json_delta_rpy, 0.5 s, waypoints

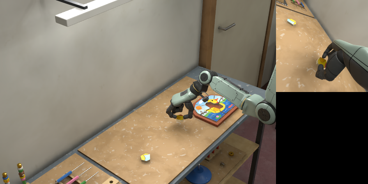R 561 32 61, 1 1 -100, 81 59 1, 18, tips 23 30 129, 23 80 131, 8 54 76, -14 51 67. Base. Camera -359 1302 1227, 58 -61 -54, -74 -68 -2

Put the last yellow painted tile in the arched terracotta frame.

{"arm": {"position": {"x": -39.2, "y": -153.3, "z": -2.3}, "rotation": {"roll": -0.7, "pitch": 0.5, "yaw": 32.0}, "grip": 0.02, "thumb": {"thumb_x": -0.2, "thumb_y": 4.7, "thumb_z": -2.4}, "index": {"index_x": 1.2, "index_y": -7.6, "index_z": -3.3}, "middle": {"middle_x": 0.0, "middle_y": 0.1, "middle_z": 0.0}, "ring": {"ring_x": 0.0, "ring_y": 0.0, "ring_z": -0.1}}}
